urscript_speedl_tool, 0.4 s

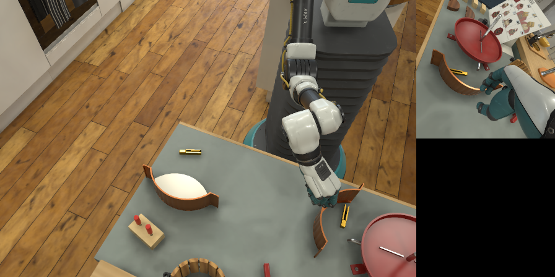R 291 815 403, -1 100 0, 66 0 -75, 23, tips 15 28 124, 23 66 125, 6 66 125, -10 40 66, -21 39 60. Base. Camera 940, 0 81 58, 100 0 0

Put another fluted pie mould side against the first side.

speedl(in_tool([0.054, 0.052, 0.032, -0.01, 0.01, -0.28]), a=5)
rq_move(194)
set_thumb([0.000, 0.000, 0.000])
set_index([0.000, 0.000, 0.000])
set_middle([0.000, 0.000, 0.000])
set_ring([0.000, 0.000, 0.000])
set_little([0.000, 0.000, 0.000])
set_base([0.000, 0.000, 0.000])
